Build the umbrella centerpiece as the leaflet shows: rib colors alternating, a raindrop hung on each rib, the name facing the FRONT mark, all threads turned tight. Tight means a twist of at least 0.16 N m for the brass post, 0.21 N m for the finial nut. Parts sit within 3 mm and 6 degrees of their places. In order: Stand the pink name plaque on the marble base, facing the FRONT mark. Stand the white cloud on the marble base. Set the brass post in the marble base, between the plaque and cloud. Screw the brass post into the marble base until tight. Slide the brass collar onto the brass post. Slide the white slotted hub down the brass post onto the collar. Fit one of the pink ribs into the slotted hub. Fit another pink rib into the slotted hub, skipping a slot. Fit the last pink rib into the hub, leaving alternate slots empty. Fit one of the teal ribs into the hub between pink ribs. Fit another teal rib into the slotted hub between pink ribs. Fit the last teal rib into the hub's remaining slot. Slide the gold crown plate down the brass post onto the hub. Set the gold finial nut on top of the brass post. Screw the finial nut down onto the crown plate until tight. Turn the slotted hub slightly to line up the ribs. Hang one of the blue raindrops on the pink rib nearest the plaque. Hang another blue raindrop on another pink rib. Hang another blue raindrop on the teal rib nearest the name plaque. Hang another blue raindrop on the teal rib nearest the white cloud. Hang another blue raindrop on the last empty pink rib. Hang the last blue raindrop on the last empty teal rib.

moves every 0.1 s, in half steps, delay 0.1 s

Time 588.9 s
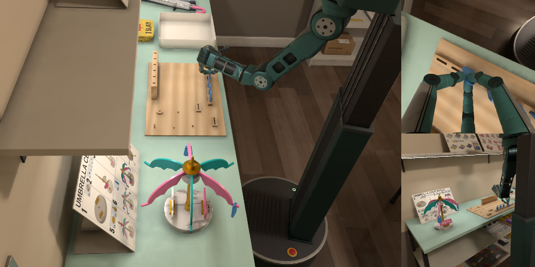C547 R529780619514592537498538407003t500485650i506504651m493504652e577729548

R501510502
R501512502
hold
R503512501
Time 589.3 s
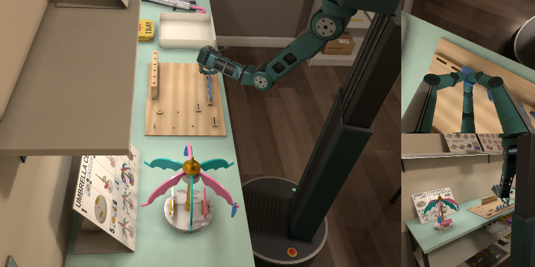C547 R528780619514592537498538408003t500485649i506504651m493504651e576729548

R505512502
R507514502499502498500
R507514502500502494500
R501514504499500481500
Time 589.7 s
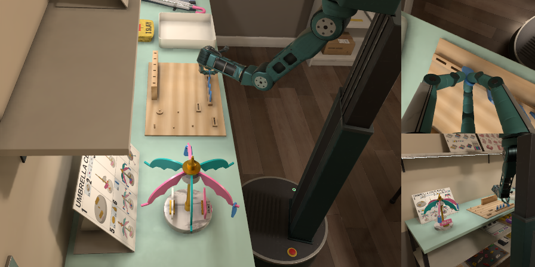C547 R529780619515592538497538408003t500485649i506504652m493504651e577729548

R495514504500500470500
R489516504500500466500
R488518502501500468500
R491518503501500472500
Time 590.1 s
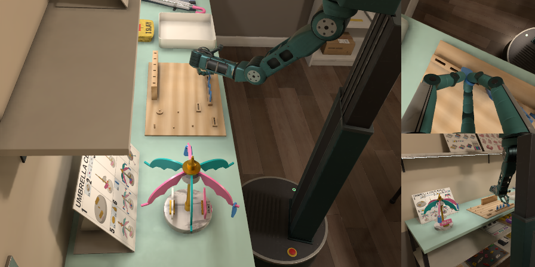C547 R528782619531587538505539408003t500485649i506504652m493504651e569724550

R492510501501500478500
R499504498
R502502499501500496500
R502502499
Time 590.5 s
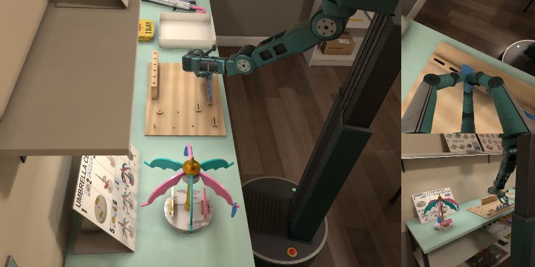C547 R526783619542582539510539408003t500485649i506504652m493504651e558715554

hold
R500504500
R500510500
R502514499
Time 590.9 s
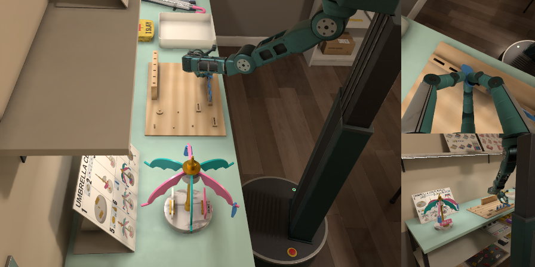C547 R526783619542582539510539408003t500485649i506504652m493504651e558715554

R503512501
hold
hold
Ri494496496m507496496
Ri498499499m502499499
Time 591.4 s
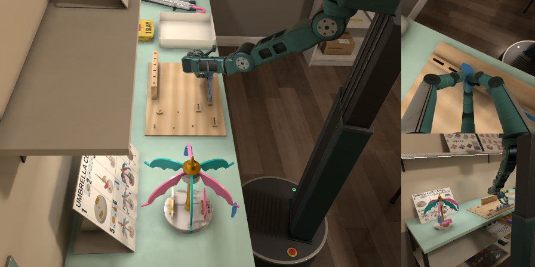C547 R527783619542582539510539408003t500485649i506504651m493504651e556713554

Rt500499500i501500500m499500500
Rt500498500i501501500m499501500
Rt500497500i502501500m499501499
Rt500497500i503501500m499501499
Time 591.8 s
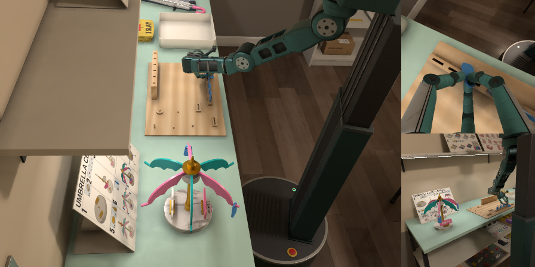C547 R527784619542582539510539408006t500485649i507504651m491505652e556713554

Rt500493501i507504501m494503500
Rt500487502i518510501m484509500
Rt500487503
Ri511507501m487508501
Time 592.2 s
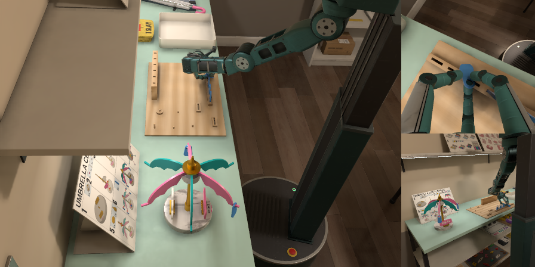C547 R527785619542582539510539408020t500477650i514508652m486508651e556713554

Rt500498501m489506502
R499504498t500501500m489506503
Rt500502500m489506503
Rm488507504
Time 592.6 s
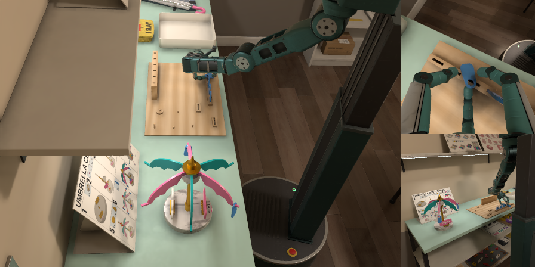C547 R527784619542582539509539408039t500469652i525515653m479512650e556713554

R499502498m487507504
R495494498m487508505
R487478500m500500501
R478458499m506497499
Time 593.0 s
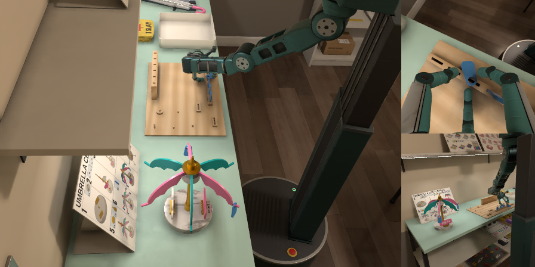C547 R526784619542582539509539408047t500471652i525515653m468518654e556713554

R472444499
R474450499
R480466499m502499499
R489484500
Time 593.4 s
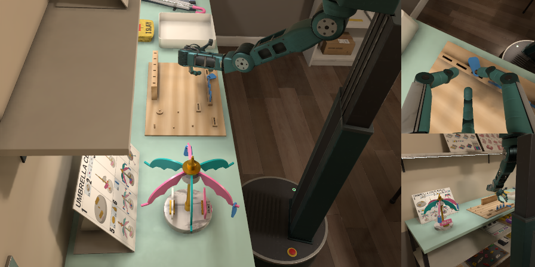C547 R521775619542582539510539408043t500471652i525515653m473515653e555713553

hold
hold
hold
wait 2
Rt500497501i503501500m498501501
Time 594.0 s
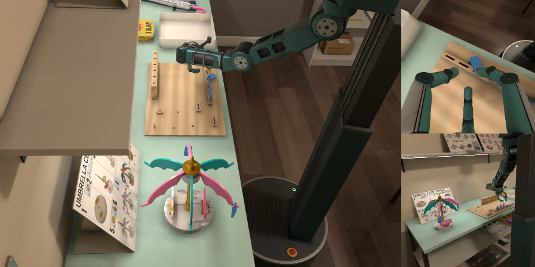C547 R520773619542582539510539408042t500471652i525515653m474515652e554712554

Rt500484504i514508503m487508504
Rt500466505i531518504m470518505
Rt500455500i541524500m461523500
Rt500463496i536521496m464521496
Rt500476495m478513495
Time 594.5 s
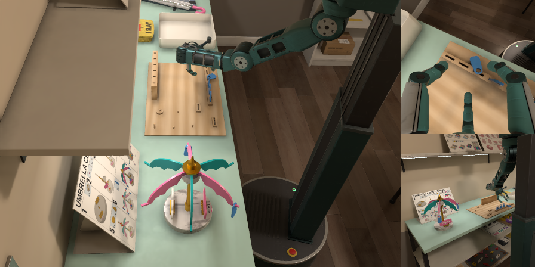C547 R520773619542582539510539408102t500440658i551530657m449529658e554712554

Rt500488497
Ri503502499
hold
hold
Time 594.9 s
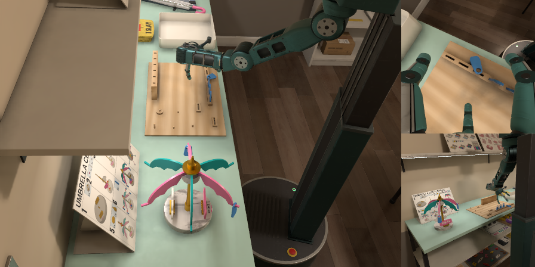C547 R520773619542582539510539408148t500415652i573542652m428542653e554712554

Rt500501500
R500494506t500510500i495497500m504497500
R501484515t500513500i490494500m509495500
R502464535t500512500i490494500m510494500
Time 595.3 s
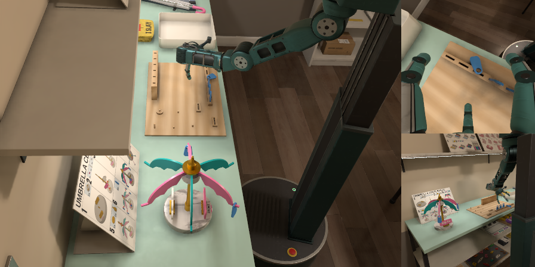C547 R520772619542582539510539408148t500417653i572542653m428542653e554712554

R503444556t500508500i490494500m509495500
R505438562503504514500t500506500i490494500m509495500
R508452546509508535500t500505500i490494500m509495500
R512470528513512553500t500505500i490494500m509495500
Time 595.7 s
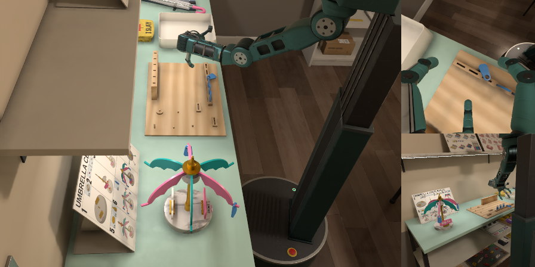C547 R520763628540583539507539408121t500431653i559534653m440535653e556711558

R513480512513518570500t500506500i490494500m509495500
R512486504510524581500t500507500i490494500m509495500
R513488502505528585500t500508500i490494500m510495500
R510486503501530585500t500508500i490494498m510494500
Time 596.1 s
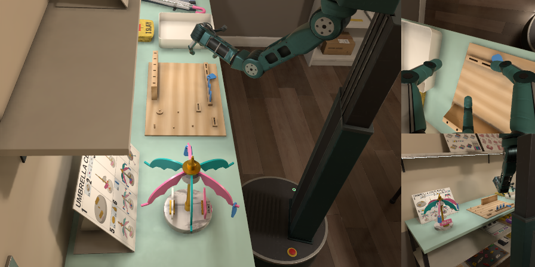C547 R522758632504590543477543413099t500438653i547527653m451528653e570723555

R510484503495532585500t500508500i490494493m510494497
R510484503490532584500t500508500i490494489m510494492
R510480503488534583500t500509500i489494486m510494487
R507478502484536580500t500511495i491495490m510494486
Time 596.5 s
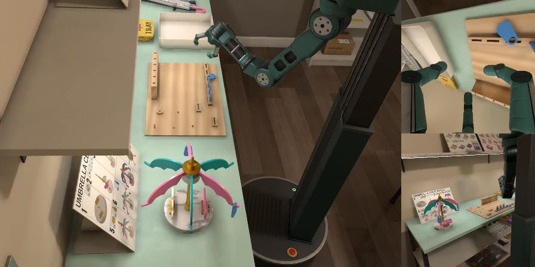C547 R523755633461580545440514422073t500448653i534520647m463521650e583730552

R505476502482538579500t500512491i497498494m504498493
R506476504477538578500t500512488i498499498m504498496
R505474507476538579500t500512488m503498498
R504470505473538578500t500508497i497498499m502499499
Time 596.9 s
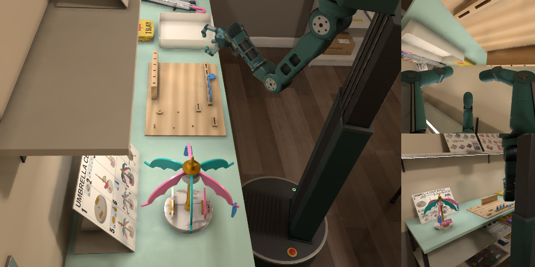C547 R523749633434556551426466441051t500462644i527515636m472516638e591734549

R503470503468538576500t500500503i494496498m505497497
R504468505465538574500t500496502i499500500m501500500
R502470506463538573500t500500496
R502470506460536572500t500504494
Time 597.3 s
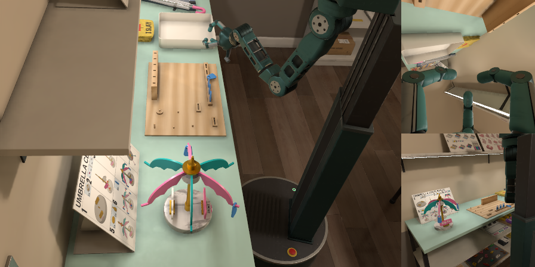C547 R524742635426529561446421472041t500467642i523513635m476514636e596736547

R501470504458536571500t500501498i499500500m501499500
R501470504455536570500t500502499i496498498m505497498
R503472503450534567500i501500500m499500500
R503474503447534566500t500502499
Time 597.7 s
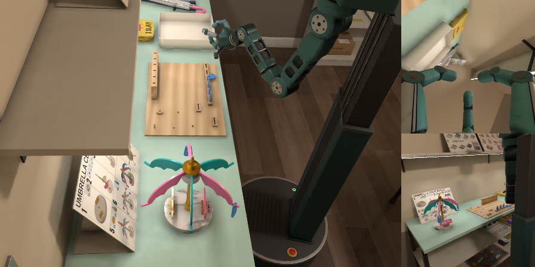C547 R524736636434513574490401508040t500469638i523514636m476514636e597736546

R505478502445532565500
R504486501442532562500
R506494500438530557500
R508500497434528554500
